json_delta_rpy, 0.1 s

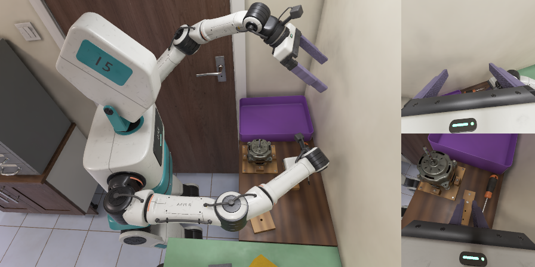R 628 -48 78, 1 49 -87, 100 -2 0, 24. L 688 23 467, 71 -29 -65, -38 -92 0, 128. Base. Camera 347 -581 970, -6 66 -75, 99 -8 -15

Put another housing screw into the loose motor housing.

{"right": {"position": {"x": 0.0, "y": 3.9, "z": -6.9}}}
